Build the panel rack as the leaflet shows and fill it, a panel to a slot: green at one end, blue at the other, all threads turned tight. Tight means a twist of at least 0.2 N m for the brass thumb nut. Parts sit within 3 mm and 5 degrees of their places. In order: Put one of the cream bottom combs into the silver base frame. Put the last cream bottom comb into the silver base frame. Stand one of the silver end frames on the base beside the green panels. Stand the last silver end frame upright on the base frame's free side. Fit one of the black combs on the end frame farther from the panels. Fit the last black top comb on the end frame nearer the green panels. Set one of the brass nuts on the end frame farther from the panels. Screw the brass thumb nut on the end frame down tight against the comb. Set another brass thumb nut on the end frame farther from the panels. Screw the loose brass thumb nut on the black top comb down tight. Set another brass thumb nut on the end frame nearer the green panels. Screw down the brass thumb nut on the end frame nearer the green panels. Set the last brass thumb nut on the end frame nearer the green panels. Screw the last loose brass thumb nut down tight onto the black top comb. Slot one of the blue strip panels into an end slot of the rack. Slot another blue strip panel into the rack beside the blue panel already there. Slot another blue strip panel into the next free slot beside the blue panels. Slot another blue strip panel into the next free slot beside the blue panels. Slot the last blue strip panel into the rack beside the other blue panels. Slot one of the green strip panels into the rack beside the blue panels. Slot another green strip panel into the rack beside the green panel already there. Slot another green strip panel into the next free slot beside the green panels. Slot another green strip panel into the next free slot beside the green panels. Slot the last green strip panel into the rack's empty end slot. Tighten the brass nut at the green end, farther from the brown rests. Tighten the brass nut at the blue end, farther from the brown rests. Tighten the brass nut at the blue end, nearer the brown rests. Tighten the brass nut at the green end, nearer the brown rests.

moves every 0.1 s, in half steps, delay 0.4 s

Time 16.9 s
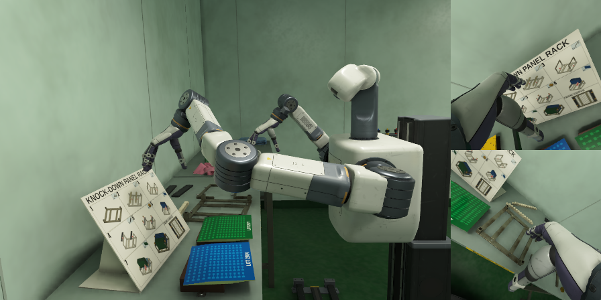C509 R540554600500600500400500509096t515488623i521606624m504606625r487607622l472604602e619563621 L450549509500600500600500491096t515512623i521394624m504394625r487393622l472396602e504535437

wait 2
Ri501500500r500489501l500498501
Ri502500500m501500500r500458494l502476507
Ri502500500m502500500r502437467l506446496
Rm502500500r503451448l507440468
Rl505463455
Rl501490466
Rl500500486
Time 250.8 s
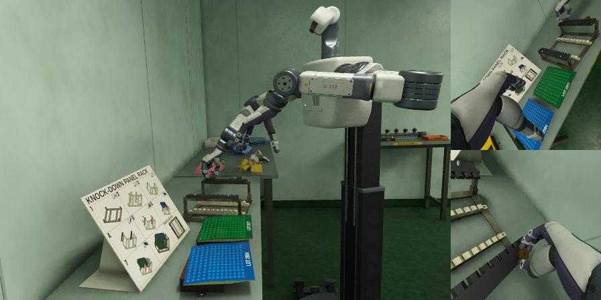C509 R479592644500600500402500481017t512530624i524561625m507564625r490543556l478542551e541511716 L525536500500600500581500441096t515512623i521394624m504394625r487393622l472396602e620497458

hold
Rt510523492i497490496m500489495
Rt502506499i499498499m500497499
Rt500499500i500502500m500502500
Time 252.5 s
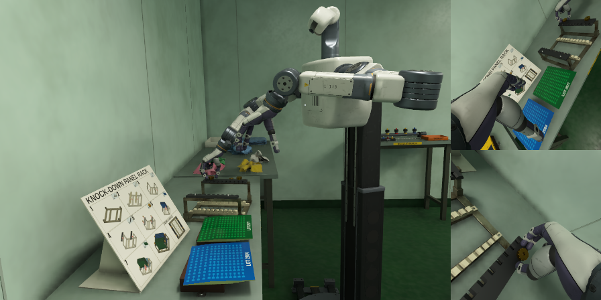C509 R479591644500600500400500493033t515523624i524571625m506571625r490541564l479538558e540513714 L525536500500600500581500441096t515512623i521394624m504394625r487393622l472396602e620497458

R497496501499442502500
R497498501500448500500
R499500502500450500500
R500500500500446500500
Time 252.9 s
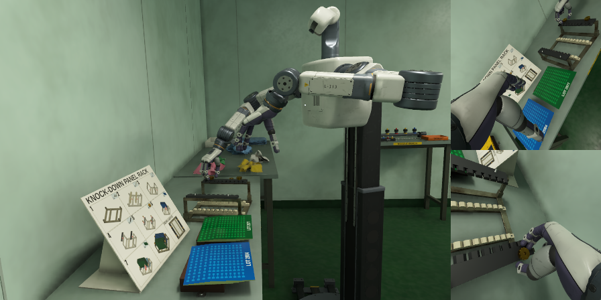C509 R479592644501600501420501440033t515523624i524571626m506571625r490540566l479539559e540504717 L525536501500600500581500441096t515512623i521394624m504394625r487393622l472396602e620497458

R501500498500440500500
R501500498498422499500e487542477
R501500498498402499500
R501502498498388499500
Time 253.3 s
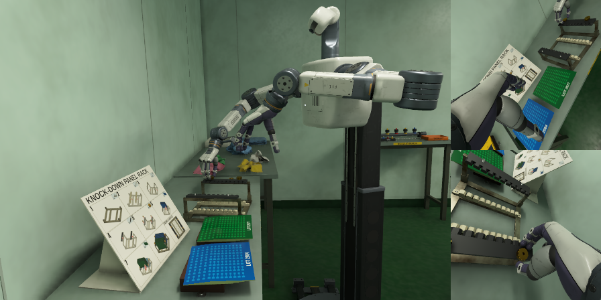C509 R478591644500600501447501415033t515523624i524571626m506571625r490540566l479539560e537500716 L525536500500600500581500441096t515512623i521394624m504394625r487393622l472396602e620497458

R499502497499382502500
R501502498500410500500
R500500500500456500500e472502466
hold
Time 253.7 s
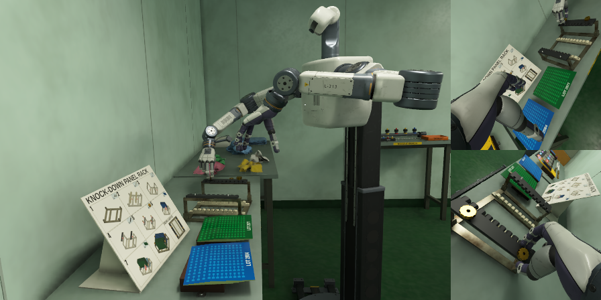C509 R479591644500600501497501400033t515523624i524571626m506571625r490540566l479539560e534507711 L525536501500600500581500441096t515512623i521394624m504394625r487393622l472396602e620496458

hold
hold
hold
hold
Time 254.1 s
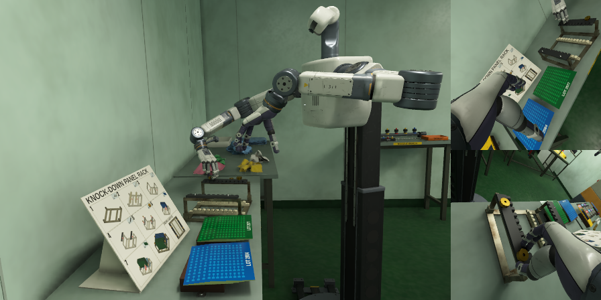C509 R479592643500600500553500415033t515523624i524571626m506571625r490540566l479539560e526511700 L524536500500600500581500441096t515512623i521394624m504394625r487393622l472396602e620496458

R497502498
hold
R500500500500498500500
hold
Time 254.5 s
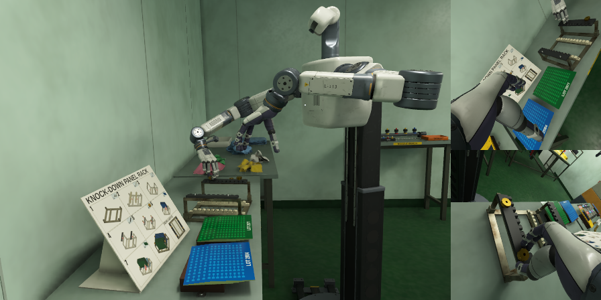C509 R479591644500600500553500415033t515523624i524571626m506571625r490540566l479539560e526511700 L525536501500600500581500441096t515512623i521394624m504394625r487393622l472396602e620497458

R500500500
hold
Rt500507500i500494499m500492500
Rt500511500m500489500
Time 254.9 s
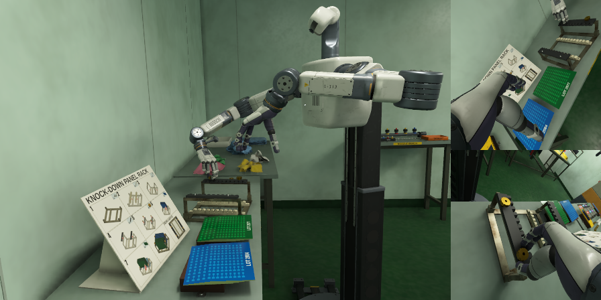C509 R478592644500600500553500415033t515523624i524571626m506571625r490540566l479539560e526511700 L525536500500600500581500441096t515512623i521394624m504394625r487393622l472396602e620497458

R500500500t500509500i500494500m500495500
Rt501498500i500496500
Rt501503499i499500500m500497499
Rt502521493i499492497m499488495r500500498l500501499
Rt504535486i498486495m499483493r500500497l501500497
